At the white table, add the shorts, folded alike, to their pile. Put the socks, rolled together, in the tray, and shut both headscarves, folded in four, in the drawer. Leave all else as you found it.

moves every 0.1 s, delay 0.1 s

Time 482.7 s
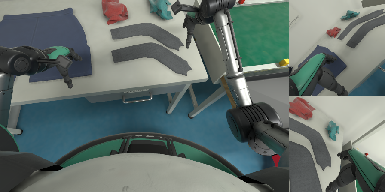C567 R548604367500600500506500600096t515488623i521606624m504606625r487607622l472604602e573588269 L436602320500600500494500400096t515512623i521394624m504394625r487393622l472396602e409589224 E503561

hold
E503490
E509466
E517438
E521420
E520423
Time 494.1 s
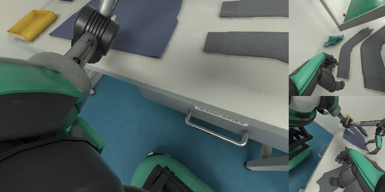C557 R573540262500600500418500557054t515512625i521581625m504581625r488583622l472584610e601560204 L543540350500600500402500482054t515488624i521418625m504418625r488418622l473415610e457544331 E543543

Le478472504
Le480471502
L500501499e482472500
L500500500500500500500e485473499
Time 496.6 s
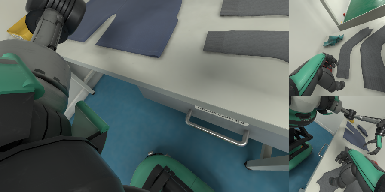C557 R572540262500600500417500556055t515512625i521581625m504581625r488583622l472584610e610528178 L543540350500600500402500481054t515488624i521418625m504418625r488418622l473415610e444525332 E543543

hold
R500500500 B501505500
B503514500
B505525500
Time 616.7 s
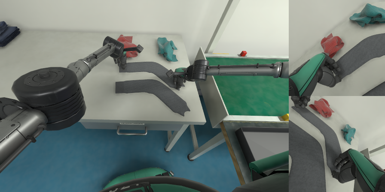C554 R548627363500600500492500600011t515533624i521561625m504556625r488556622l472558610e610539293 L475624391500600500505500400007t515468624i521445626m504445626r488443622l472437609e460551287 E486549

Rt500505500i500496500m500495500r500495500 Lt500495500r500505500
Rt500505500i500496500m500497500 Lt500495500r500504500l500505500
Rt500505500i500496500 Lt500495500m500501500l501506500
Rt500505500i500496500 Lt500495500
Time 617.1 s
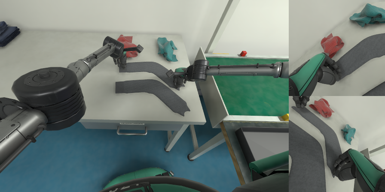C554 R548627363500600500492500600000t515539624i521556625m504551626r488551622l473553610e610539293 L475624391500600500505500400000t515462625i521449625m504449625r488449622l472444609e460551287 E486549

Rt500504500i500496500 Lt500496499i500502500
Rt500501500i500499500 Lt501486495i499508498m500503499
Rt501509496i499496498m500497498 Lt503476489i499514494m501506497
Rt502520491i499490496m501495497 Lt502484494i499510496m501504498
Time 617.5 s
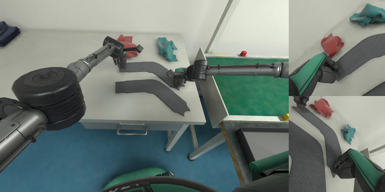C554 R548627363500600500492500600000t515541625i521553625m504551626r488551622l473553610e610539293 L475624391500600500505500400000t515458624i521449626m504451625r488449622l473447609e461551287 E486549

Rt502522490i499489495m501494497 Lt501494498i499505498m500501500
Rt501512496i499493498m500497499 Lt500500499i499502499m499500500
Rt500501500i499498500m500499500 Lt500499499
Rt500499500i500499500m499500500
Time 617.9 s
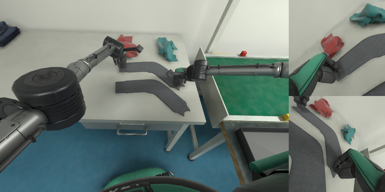C554 R548627363500600500492500600000t515546623i521554626m504550625r488551622l473553610e610539293 L475624391500600500505500400000t515458624i522449626m504451625r488449622l473447609e461551287 E486549

Rt500500499 Lm501500500
hold
Rt500502499
Rm501499499
Rm501499500
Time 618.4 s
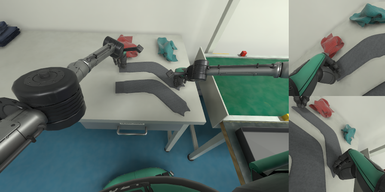C554 R548627363500600500492500600000t515543623i522554626m504550625r488551622l473553610e610539293 L475624391500600500505500400000t515458624i522449626m505451625r488449622l473447609e461551287 E486549

Rt501503500i499498499
hold
hold
Rt500503499
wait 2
R500495500 L500495501e489499503
R500490501 L500490501e477497505
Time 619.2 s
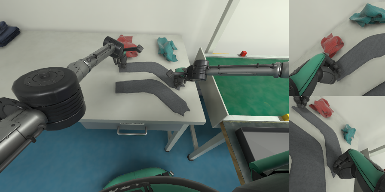C554 R548627363500600500492500600000t515544624i521554626m504550625r488551622l473553610e610539293 L475624391500600500505500400000t515458624i522449626m505451625r488449622l473447609e461551287 E486549

R499484503 L499483502e473494505
R498480504 L499480502e480491504
R497478504 L499478503e490490503
R498478505 L499477505e497489503
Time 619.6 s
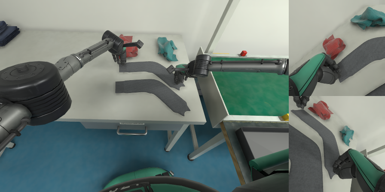C554 R547622364500600500492500600000t515544624i521554626m504550625r488551622l473553610e611537292 L475618392500600500505500400000t515458624i522449626m505451625r488449622l473447609e452549289 E486549

R498478506 L499477505e502489502
R498479506 L499479505e503490502
R498482505 L499482504
R498488503 L499487503
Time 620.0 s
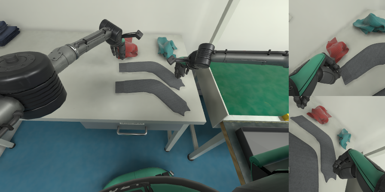C554 R546613366500600500492500600000t515544624i521554626m504550625r488551622l473553610e611534291 L474610394500600500505500400000t515458624i522449626m505451625r488449622l473447609e452545290 E486549

R499493502 L499492502
hold
hold
Li499503499
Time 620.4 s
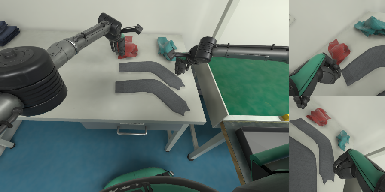C554 R546610367500600500492500600000t515544624i521554626m504550625r488551622l473553610e611534291 L474606395500600500505500400000t515458624i522449626m505451625r488449622l473447609e453543290 E486549

Lt501496500
hold
Lt501496499
Lt500497499
R499500500
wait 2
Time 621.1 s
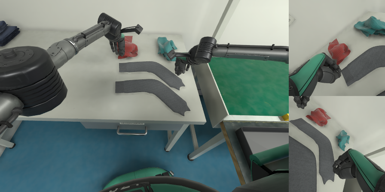C554 R546610367500600500492500600000t515544624i521554626m504550625r488551622l473553610e611534291 L474606395500600500505500400000t515458624i521448626m505450625r488449622l473447609e453543290 E486549

Li500503499
hold
R499499500 L498500499
R497499500500499500500 L496500498500499500500 B501500497
R493499500 L491500497 B502500494
R490500500500498500500 L489499496500498500500 B503500490
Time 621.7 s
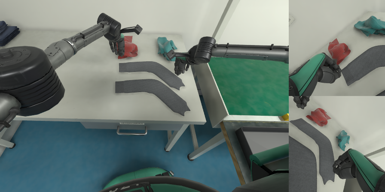C554 R545610367500600500491500600000t515544624i521554626m504550625r488551622l473553610e611534292 L473606395500600500505500400000t515458624i522448626m505450625r488449622l473447609e450543290 E486549

R487500500500497500500 L484500494500497500500 B503499488
R484500500500496500500e493497508 L482500492500497500500 B504499484
R482500500500496500500 L478500490500496500500 B504499482
R480500500500496500500 L476499489500496500500 B505499479
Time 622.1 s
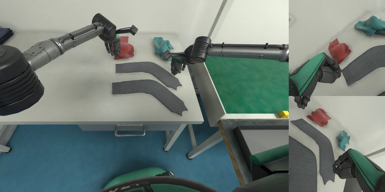C554 R541610367500600500487500599000t515544624i521554626m504550625r488551622l473553610e609534294 L468606393500600501509501400000t515458624i522448626m505450625r488449622l473447609e440543290 E486549

R478500499500496500500 L473500488500495500500 B505498478
R477499498500496500500 L473500486500495500500 B506498477
R476500498500495500500 L472500486499495500500 B506499476
R476500497500495500500 L472499485499496500500 B506499475
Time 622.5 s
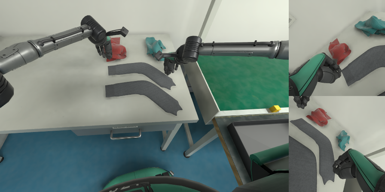C554 R532610367500600500482500598000t515544624i521554626m504550625r488551622l473553610e605534299 L458606388500600501515501401000t515458624i522448626m505450625r488449622l473447609e426542287 E486549

R475499497500495501500 L472499485500496500500 B506499475
R476499497501495501500e487498510 L473500484500495500500e474495488 B506499476
R478499497501495500500 L475500485500495500500e477494489 B506499477
R479499497500496500500 L477500486499496500500 B505498479
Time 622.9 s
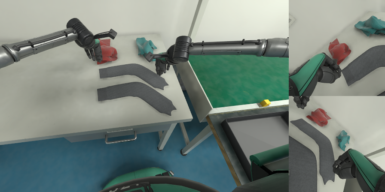C554 R522610366500600500475500597000t515544624i521554626m504550625r488551622l473553610e600534303 L447606382500600501522501402000t515458624i522448626m505450625r488449622l473447609e415541282 E486549

R481500496499497500500 L480501486499496500500 B505498481
R484500497500497500500 L483499488500497500500 B504499483
R486500497500497500500 L485499490500497500500 B504500485
R489499497500497500500 L487500492 B503500489
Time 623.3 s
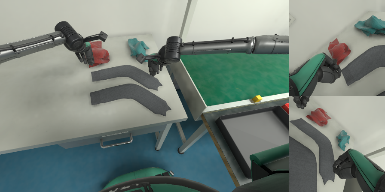C554 R514610365500600500470500595000t515544624i521554626m504550625r488551622l473553610e595534306 L438606376500600500527501404000t515458624i522448626m505450625r488449622l473447609e407540278 E486549

R492499498 L491500493 B502500492
R496499499 L496500496500499500500 B501500495
hold
Li499503499
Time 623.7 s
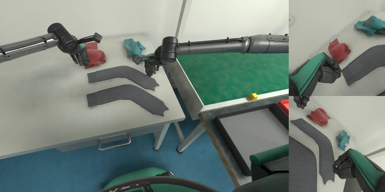C554 R511610364500600500468500595000t515544624i521554626m504550625r488551622l473553610e593534307 L434606374500600500529500404000t515458624i522448626m505450625r488449622l473447609e404540275 E486549

R500500500
hold
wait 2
R501502499t500502499i500499499m500501499r500501500l499501500 L500502499t500499499i500502499m500499500r500499500l499498500
R501504498t500493501i500506501m500507501r499509501l499507501 L501505498t500508500i500492501m499493500r499491501l498490501
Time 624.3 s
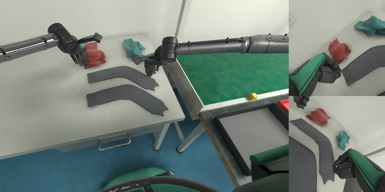C554 R511610364500600500468500595000t515544624i521554625m504550625r488551622l473553610e593534307 L434606374500600500529500404000t515458624i521448626m505450625r488449622l473447609e404540276 E486549

R502507496t500480502i500513501m500517501r500516501l499514501 L501510496t500520501i501483501m499482501r500484501l499484501
R502508495t500477501i500515500m500521501r500520500l500519500 L501512496t500524501i500479501m500479501r500481500l500481500
R503510494t500482500i500515499m500514499r501513499l500513499 L501513495t500517500i499486499m500485500
R503510494i500510499m500510499r500509499l501508499 L502513496i499490498m500489499r500491499l501491499
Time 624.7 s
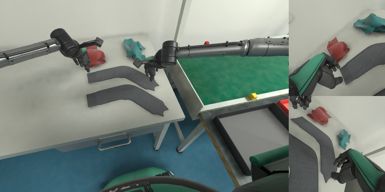C554 R512613363500600500468500595028t515525625i521567626m504568626r487568622l472570610e593535307 L435610372500600500529500404032t515478625i522431627m504432626r487432622l472429610e404541275 E486549

R503510494r500506500l501506499 L502513496i500495499r500493499l501494499
R503510495500499500500m500504500r500504500 L501514496m500496500r500495500
R502511497 L501513496i500499500
R501512499 L500514497l500499500
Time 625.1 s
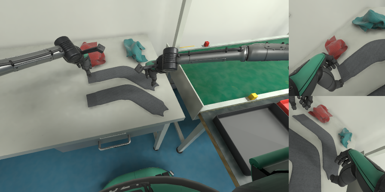C554 R513617360500600500467500594041t515519625i521575625m504575625r488576622l473577609e594537306 L435616371500600500529500404043t515482624i521424625m504424625r487424622l473422609e404544275 E486549

R500512500 L500514499
R500512500 L500514500
R500509500 L501511500
R500506500 L500508500
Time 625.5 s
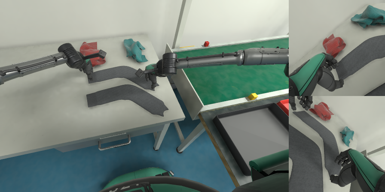C554 R513622361500600500467500594041t515519625i521575625m504575625r488576622l473577609e594539306 L436621370500600500529500404044t515483624i521424625m504424625r487423622l472421609e405547275 E486549

R500503499
L500501500
hold
hold
hold
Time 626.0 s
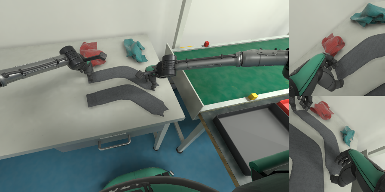C554 R513623360500600500467500594041t515519625i521575625m504575625r488576622l473577609e593540306 L436623370500600500529500404044t515483624i521424625m504424625r487423622l472421609e405548275 E486549

R500502500 L500501500
R500504500 L500504500
R500507499 L501507499e502500502
R500508499e498501501 L501509499
R501510499e497502501 L501510500
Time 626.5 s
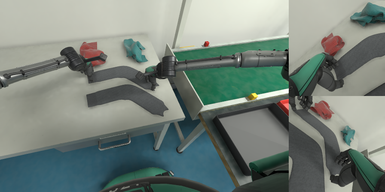C554 R513625360500600500467500594041t515519625i521575625m504575625r488576622l473577609e593541306 L436625370500600500529500404044t515483624i521424625m504424625r487423622l472421609e406548275 E486549

R501509500e497503501 L502510500
R501508499e499504500 L502509500
R500506499e499503500 L501507499
R501505499e499502500 L500503500
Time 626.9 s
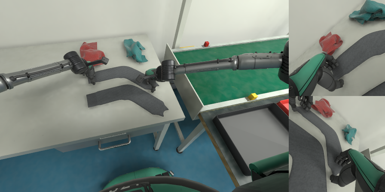C554 R513628360500600500467500594041t515519625i521575625m504575625r488576622l473577609e592542307 L436629370500600500529500404044t515483624i521424625m504424625r487423622l472421609e407549276 E486549

hold
Ri500501501
Ri500502501
hold
Rt500506500i500496501m500496501r500495500l500495500 Lt500495500i500505500m500505500r500505500l500505500
Ri500495500
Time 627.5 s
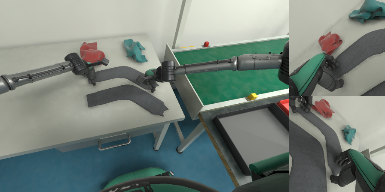C554 R513628361500600501467499594041t515519625i521574625m504575625r488576622l473577609e592542307 L436630371499600500529501404044t515483624i521424625m504424625r487423622l472421609e408550276 E486549

Rt500506500i500494500m500495500r500495500l500495500 Lt500495500m500505500r500505500l500505500
R501505498t500505500i500493500m500494500r500495500l500495500 Lt500496500i500505500m500505500r500506500l500505500
Rt500505500i500494500m500495500r500495500l500495500 Lt500496500m500505500r500506500l500505500
Rt500505500i500494500m500495500r500495500l500495500 Lt500496500i500504500m500505500r500506500l500505500
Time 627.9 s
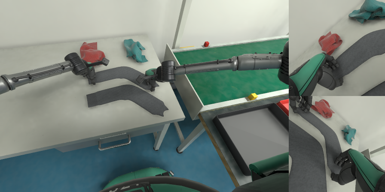C554 R513628361500600501467499594029t515526625i521569626m504569625r488570622l473571609e592542307 L436630371499600500529500404032t515477624i521429625m504430625r487429622l472427609e408550276 E486549

Rt500505500i500493500m500495500r500495500l500495500 Lt500496500i500505500m500505500r500506500l500505500
Rt500505500i500494500m500495500r500495500l500495500 Lt500496500m500505500r500506500l500505500
Rt500505500i500494500m500495500r500495500l500495500 Lt500495500i500505500m500505500r500506500l500505500
Rt500505500i500493500m500495500r500495500l500495500 Lt500495500i500505500m500505500r500506500l500505500
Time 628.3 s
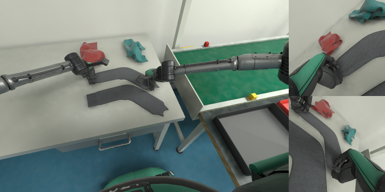C554 R513628361499600501467499594016t515532625i521562626m504563625r488563622l473565609e592542307 L436630371499600500529501404022t515473624i521435625m504436625r487437622l472434609e408550276 E486549

Rt500506500i500494500m500495500r500495500l500495500 Lt500495500i500505500m500505500r500506500l500505500
Rt500506499i500493499m500495500r500495500l500495500 Lt500495500i500505500m500505500r500506500l500505500
Rt500506499i500493499m500495500r500495500l500495500 Lt500495500i500505500m500505500r500506500l500505500
Rt500506500m500495500r500495500l500495500 Lt500495500i500505500m500505500r500506500l500505500
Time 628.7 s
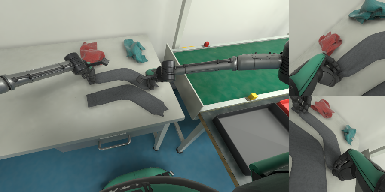C554 R513628361500600501467499594004t515537625i521555626m504557625r488557622l472558609e592542307 L436630371499600500529501404010t515467625i521441625m504442625r487445622l472440609e408550276 E486549

Ri500499500m500495500r500494500l500495500 Lt500495500i500505500m500505500r500506499l501505500
Rt500505500m500495500r500494500l500495500 Lt500495500i500505500m500506500l501505500
Rt500502499m500494500r500495500l500495500 Lt500494500i500506500m500506500r500503500l500505500
Rt500505498i500497499m500499499 Lt500493499i500506498m500506499l500505500
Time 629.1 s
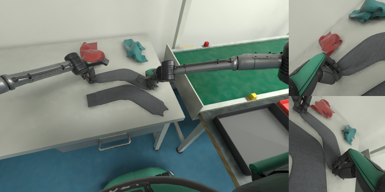C554 R513628361500600501467499594000t515538626i521554626m504553626r488550622l472552609e592542307 L436630371499600500529501404000t515462625i521446626m504448626r487452621l472446609e408550276 E486549

Rt501518494i500491497m500496498 Lt500493499i500504499m500503499
Rt503530487i499485494m500494496 Lt501482494i499509497m501506497
Rt504538481i498481491m501491495 Lt503469487i498515494m501509495
Lt504462481i498520491m501512494
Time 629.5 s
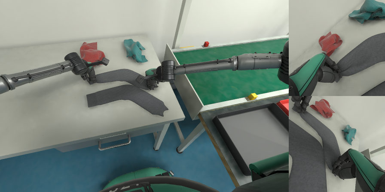C554 R513628361500600501467499594000t515539626i522553626m504552625r488548622l472549609e592542307 L436629371499600500529501404000t515463626i521448626m504450627r487453622l472451609e408550276 E486549

Rt504536482 Lm501511494
Lt505462481i500521490
hold
hold
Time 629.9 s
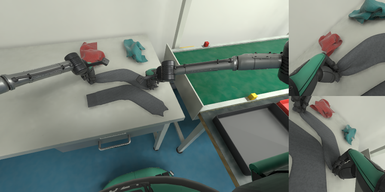C554 R513628361500600501467499594000t515540625i522552626m505552625r488548622l472549609e592542307 L436629371499600500529500404000t515461626i520448626m502452626r487453622l472451609e407550276 E486549

Li498522490
hold
hold
hold
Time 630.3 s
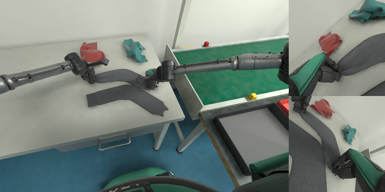C554 R513628361500600501467499594000t515540625i522552626m505552625r488548622l472549609e592542307 L436629371499600500529500404000t516461625i522447626m502453625r487453622l472451609e407550276 E486549

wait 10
L500502501
hold
L500502500
hold
hold
R500500499 L500497501
R500494499 L500491501
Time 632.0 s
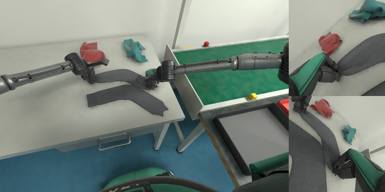C554 R513628361500600500467499594000t515540625i522552626m505552625r488548622l472549609e592542307 L436630371499600500529501404000t516460625i522447626m502454625r487453622l472451609e408550276 E486549

R500486501 L500483501
R499478502 L500477501
R499474501 L501474500
R499473499 L501474499
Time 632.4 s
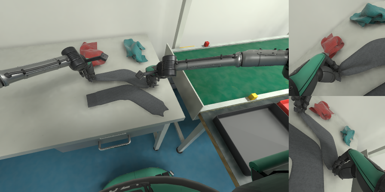C554 R513622361500600500467500594000t515540625i522552626m505552625r488548622l472549609e593540306 L436623371499600500529501404000t516460625i522447626m503454625r487453622l472451609e406548275 E486549

R501475497e506487498 L502475497
R501475496 L501475496
R501475496 L502475495e493486497
R501475494 L502476494
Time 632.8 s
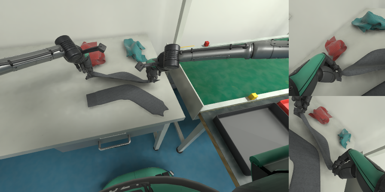C554 R513612359500600500467500594000t515540625i522552626m505552625r488547622l472549609e596535305 L437612370500600500529501404000t516460625i522447627m503454625r487453622l472451609e403543274 E486549

R502481489 L503481489
R504488484 L504488484
R505493480 L505494479
R506496477 L506497477
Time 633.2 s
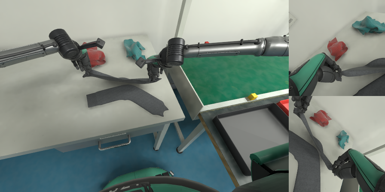C554 R514605355500600500467500594000t515540625i522552626m505552625r488547622l472549609e599533303 L438606365500600501529501404000t516460625i522447627m503454625r487453622l472451609e400539272 E486549

R506498475 L506498475
R506499476 L505498476
R505498480500500500500 L505499480
R504499485 L504500486e495495496
